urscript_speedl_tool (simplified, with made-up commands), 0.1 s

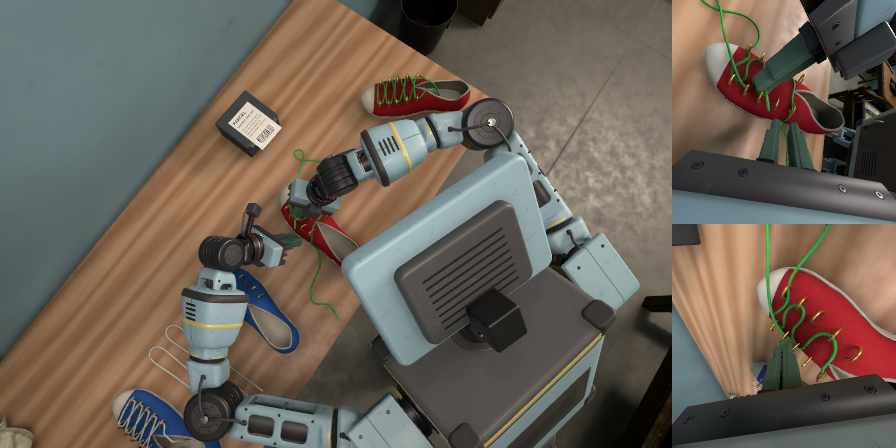R -83 1082 233, -46 87 -17, 89 44 -16, 1. L -88 1072 165, 63 73 25, 73 -45 -52, 12. Base. Camera 1175, 1 98 19, 100 -1 0

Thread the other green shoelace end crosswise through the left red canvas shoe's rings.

right: speedl(in_tool([0.000, 0.000, 0.000, 0.00, 0.00, 0.00]), a=5)
right: rq_move(255)
left: speedl(in_tool([0.030, 0.028, 0.014, 0.28, 0.19, 0.60]), a=5)
left: rq_move(226)
set_base([0.000, 0.000, 0.00])
